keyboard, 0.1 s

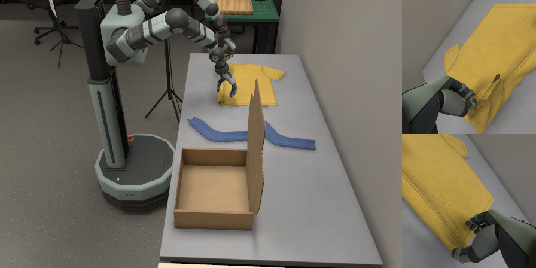R 113 869 1413, -28 96 1, 96 28 -4, 52, tips 12 7 104, 18 73 107, 3 71 106, -11 71 102. L 130 834 1702, -34 94 1, -94 -34 3, 0, tips 13 -37 102, 18 -48 105, 5 -45 104, -10 -42 102. Base. Camera 1702, 0 63 78, 100 0 0

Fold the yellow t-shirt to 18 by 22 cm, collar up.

R> a2 w1 l1 x1 index 0 -2 0
